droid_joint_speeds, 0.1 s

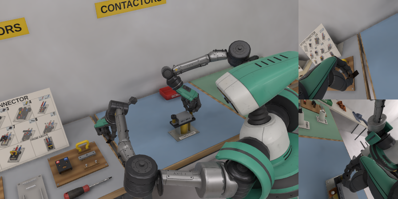R joints 145 29 -127 86 -39 111 28, 478 -182 120, 1 -1 -100, -96 -28 0, 18, tips 16 29 124, 24 62 125, 6 63 125, -10 43 56, -22 42 51. L joints 123 45 -94 89 76 -68 43, 675 179 122, 0 0 -100, -100 7 0, 8, tips 15 -35 124, 23 -58 125, 6 -56 125, -10 -43 56, -22 -42 51. Torso joints 119. Base. Camera -111 856 896, 54 -67 -51, -81 -58 -9

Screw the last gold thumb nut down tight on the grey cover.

[0.07, 0.45, -0.14, 0.08, 0.54, -0.65, 1.57, 0.97, 0.000, 0.000, 0.000, 0.000, 0.000, 0.000, 0.000, 0.000, 0.000, 0.000, 0.000, 0.000, 0.000, 0.000, 0.000, -0.01, 0.00, -0.01, -0.01, 0.00, 0.01, 0.00, 1.00, 0.000, 0.000, 0.000, 0.000, 0.000, 0.000, 0.000, 0.000, 0.000, 0.000, 0.000, 0.000, 0.000, 0.000, 0.000, 0.004, 0.000, 0.000, 0.00]
